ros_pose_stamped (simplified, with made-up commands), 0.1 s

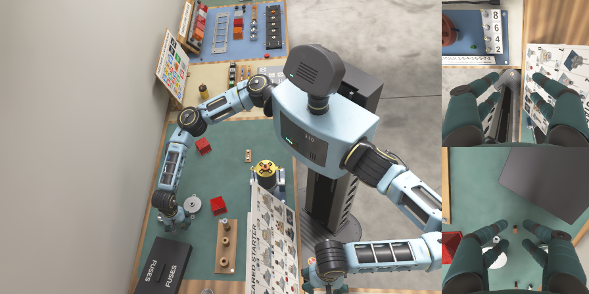R 569 -225 847, 0 0 -100, 89 -46 0, 22, tips 19 -19 131, 19 19 131, -19 19 131, -19 -19 131. L 396 329 1079, 0 -1 -100, 71 -71 0, 50, tips 19 33 131, 19 -33 132, -19 -33 131, -19 34 131. Base. Camera 660 450 2124, -29 -53 -80, -75 64 -16
right_pose: {position: {x: 0.5691, y: -0.2254, z: 0.8470}, orientation: {x: 0.855, y: 0.519, z: 0.000, w: 0.001}}
right_gripper: {position: 0.0217}
right_thumb: {thumb_x: 0.0186, thumb_y: -0.0190, thumb_z: 0.1308}
right_index: {index_x: 0.0186, index_y: 0.0189, index_z: 0.1306}
right_middle: {middle_x: -0.0186, middle_y: 0.0189, middle_z: 0.1312}
right_ring: {ring_x: -0.0186, ring_y: -0.0188, ring_z: 0.1306}
left_pose: {position: {x: 0.3963, y: 0.3286, z: 1.0793}, orientation: {x: 0.924, y: 0.383, z: -0.001, w: 0.003}}
left_gripper: {position: 0.0502}
left_thumb: {thumb_x: 0.0188, thumb_y: 0.0334, thumb_z: 0.1309}
left_index: {index_x: 0.0186, index_y: -0.0330, index_z: 0.1315}
left_middle: {middle_x: -0.0186, middle_y: -0.0328, middle_z: 0.1313}
left_ring: {ring_x: -0.0186, ring_y: 0.0337, ring_z: 0.1313}
base: {forward: 0.0000, left: 0.0000, turn_left: 0.000}

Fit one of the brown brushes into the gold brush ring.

right_pose: {position: {x: 0.5688, y: -0.2249, z: 0.8394}, orientation: {x: 0.853, y: 0.522, z: 0.000, w: 0.001}}
right_gripper: {position: 0.0220}
right_thumb: {thumb_x: 0.0186, thumb_y: -0.0192, thumb_z: 0.1309}
right_index: {index_x: 0.0186, index_y: 0.0193, index_z: 0.1308}
right_middle: {middle_x: -0.0186, middle_y: 0.0191, middle_z: 0.1305}
right_ring: {ring_x: -0.0186, ring_y: -0.0192, ring_z: 0.1307}
left_pose: {position: {x: 0.3964, y: 0.3287, z: 1.0793}, orientation: {x: 0.924, y: 0.383, z: 0.000, w: 0.003}}
left_gripper: {position: 0.0504}
left_thumb: {thumb_x: 0.0189, thumb_y: 0.0342, thumb_z: 0.1305}
left_index: {index_x: 0.0186, index_y: -0.0329, index_z: 0.1316}
left_middle: {middle_x: -0.0186, middle_y: -0.0330, middle_z: 0.1307}
left_ring: {ring_x: -0.0186, ring_y: 0.0336, ring_z: 0.1307}
base: {forward: -0.0001, left: 0.0000, turn_left: 0.000}
